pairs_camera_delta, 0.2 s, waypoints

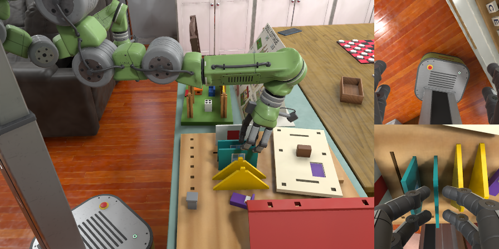R 180 57 894, -27 79 55, -1 57 -82, 14, tips 19 -15 147, 18 15 146, -18 16 147, -18 -15 147. L -255 -219 1302, 4 82 57, 82 30 -49, 126, tips 18 74 147, 18 -74 147, -18 -74 147, -18 74 147. Base. Camera 679, -4 -82 -57

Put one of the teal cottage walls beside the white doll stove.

R: position x=+1 y=+11 z=+8 rotation rx=+0.1 ry=+0.0 rz=+0.0 grip=-1 thumb thumb_x=+0 thumb_y=+0 thumb_z=+0 index index_x=+0 index_y=+0 index_z=+0 middle middle_x=+0 middle_y=+0 middle_z=+0 ring ring_x=+0 ring_y=+0 ring_z=+0 | L: position x=+0 y=+0 z=+0 rotation rx=-0.1 ry=+0.0 rz=+0.0 | base forward=+0 left=+0 turn_left=+0.0
